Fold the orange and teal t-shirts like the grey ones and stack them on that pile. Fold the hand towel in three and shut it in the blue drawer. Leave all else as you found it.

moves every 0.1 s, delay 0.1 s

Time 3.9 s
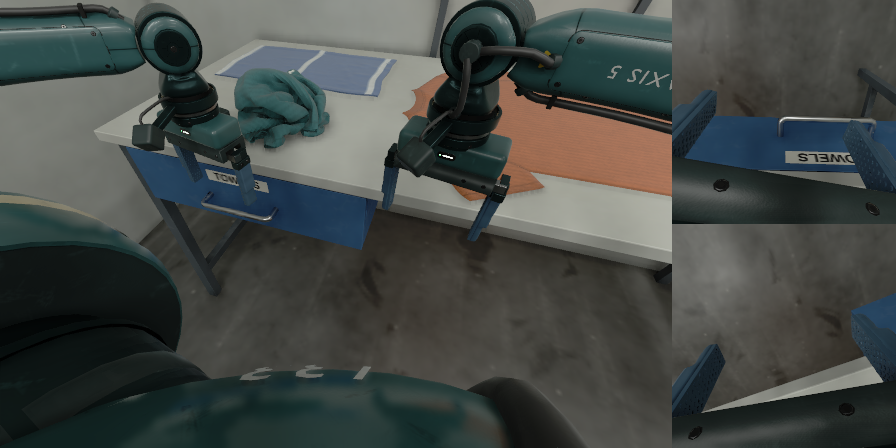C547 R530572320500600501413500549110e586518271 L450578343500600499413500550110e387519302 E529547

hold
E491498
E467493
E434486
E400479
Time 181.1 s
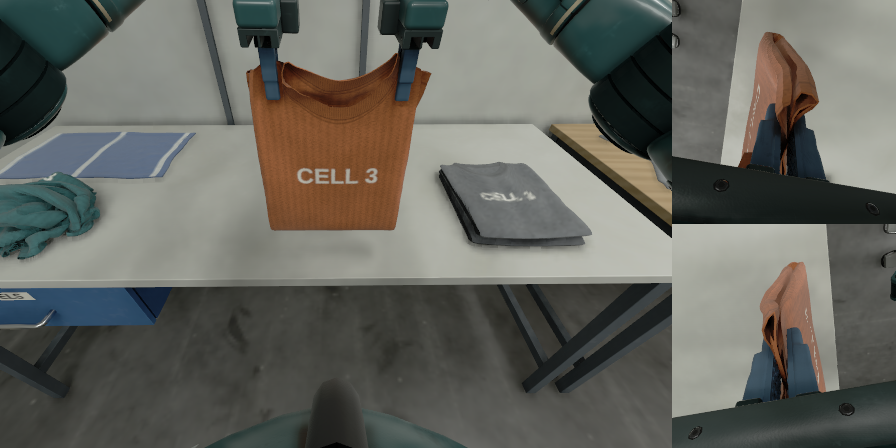C542 R523539367499599510503510401007e560517306 L473539365500599511497489599007e429514305 E500542

B507466502
B507469502
B506471501
B506473501
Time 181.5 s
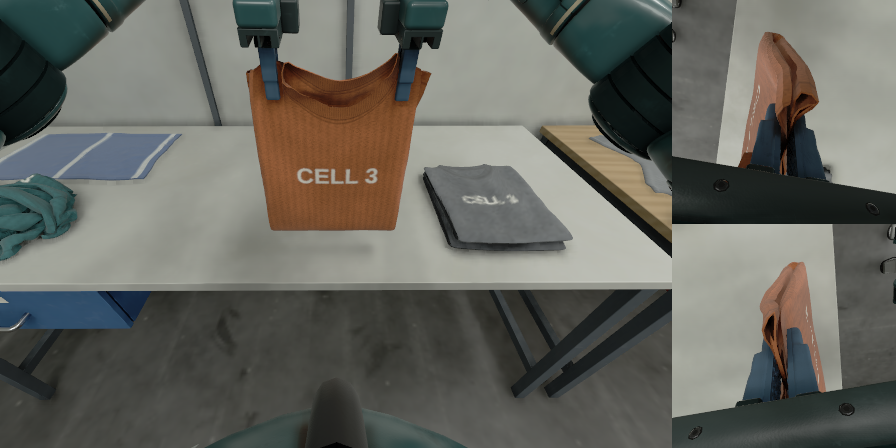C542 R523539367499599510503510401007e561517306 L473539365500599511497489599007e429514305 E500542

L500500500 B505476501
B504480501
B504483501
B503486501
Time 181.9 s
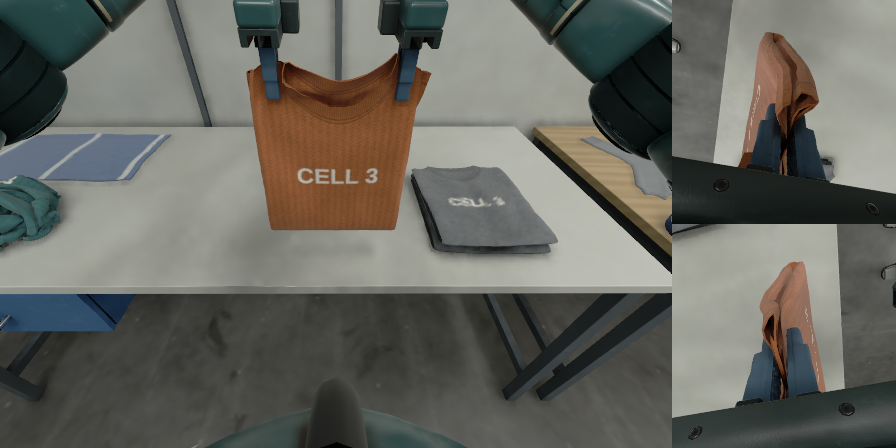C542 R523539367499599510503510401007e561517307 L473539365500599511497489599007e430514305 E500542

B502490501
B501494500
hold
hold
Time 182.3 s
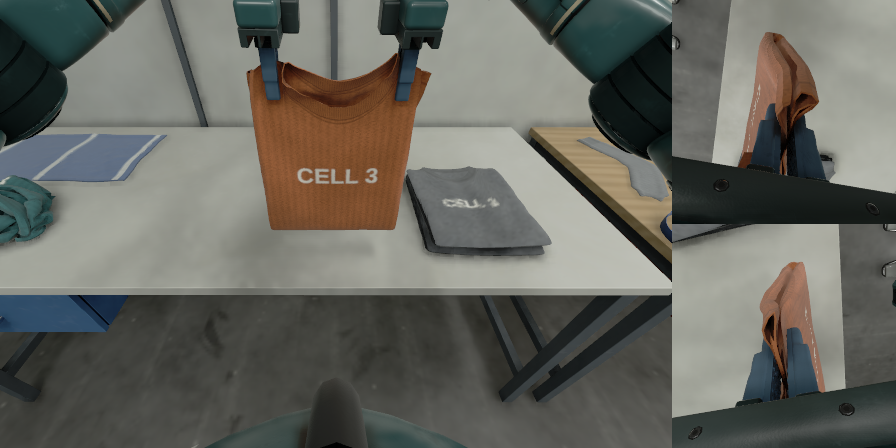C542 R523539367499599510503510401007e562517307 L473539365500599511497489599007e431514305 E500542

hold
hold
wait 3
R500499486e515499498 L500500486e486496496
R500499471499500500500e529496494 L499500473499500500500e474491493
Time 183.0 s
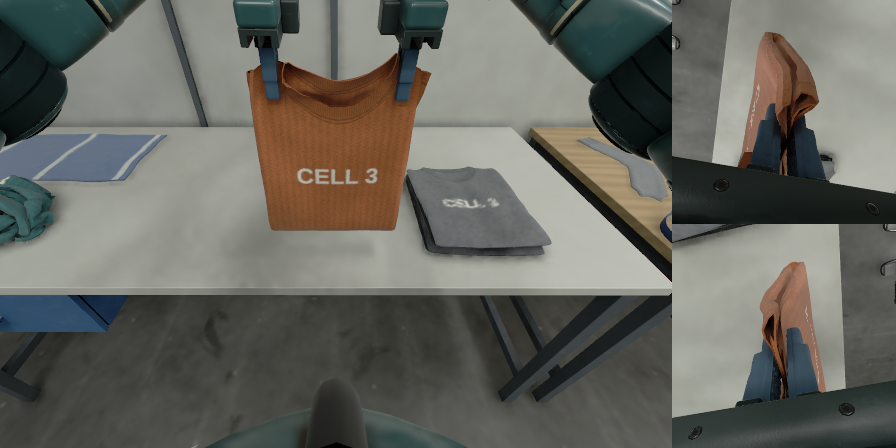C542 R523539367499599510503510401007e562517307 L473539365500599511497489599007e431514305 E500542

R501499464e531492491 L499500466e472488490
R501500464498501500500e527489490 L499500466498500500500e475486488
R501501465497501500500e524486488 L499501466497501500500e478484486
R500500465e522483487 L499500466e480486487
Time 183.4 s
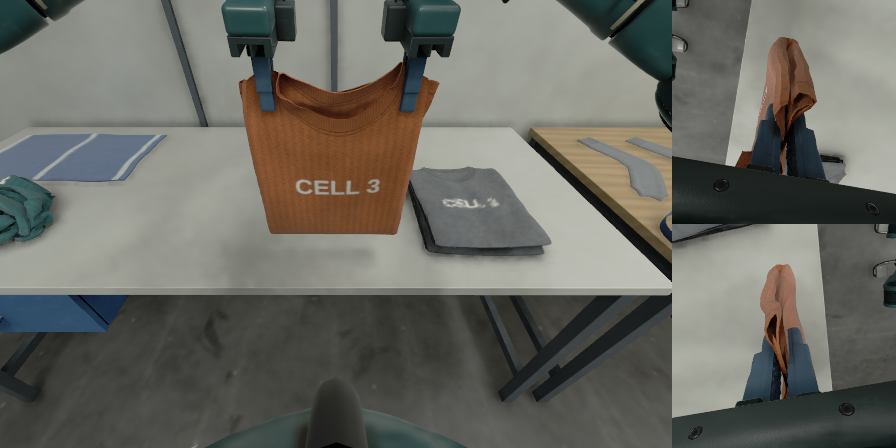C542 R523539354499600509503510400007e575514304 L473539353500600510497490599007e420509301 E500542

R500499464498500500500e520482485 L499500466498500500500e482493490
R501499464497500499500e517482485 L500500466498500500500e484497492
R501500465e515488487 L500500466497500500500
R500499466498501500500e514494490 L499500467
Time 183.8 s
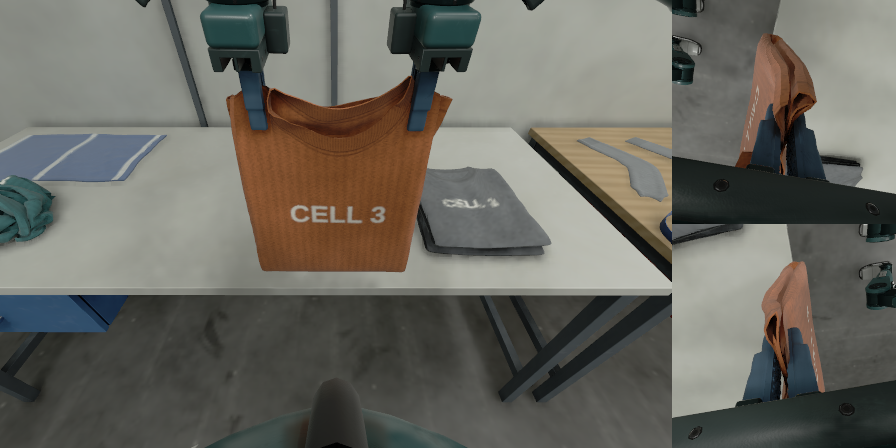C542 R523539339500600507503507400007e584507298 L473539338500600508498492600007e412505297 E500542

R501499466498501500500e513497492 L499500467498501500500
R501499465498500500500e513498492 L500499467
R500500465498500500500e510497492 L500500467498500500500
R500500466498500500500 L500500467498500500500
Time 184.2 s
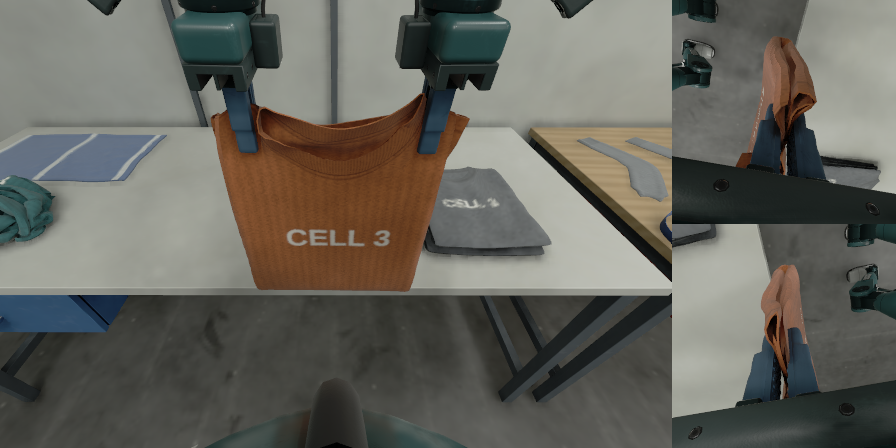C542 R523539325500600506502506400007e589505294 L473539323500600506498494600007e407504293 E500542

R500499466497500500500 L499500467498500500500
R500499466 L499500467497500500500
R501500466498501499500 L500500466
R501500466 L500500466498501500500e494493492
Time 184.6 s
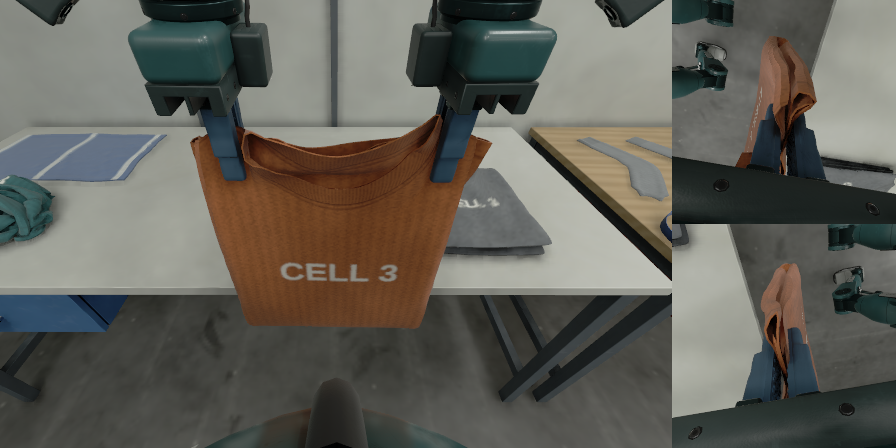C542 R523538310500600503502503400007e593504290 L472538309500600504498496600007e403503291 E500542

R500500466498500500500 L500500467498501500500
R500499466498500500500e505492492 L499500467
R501500466 L499500467498500500500
R500500468498500500500 L499500469498500500500
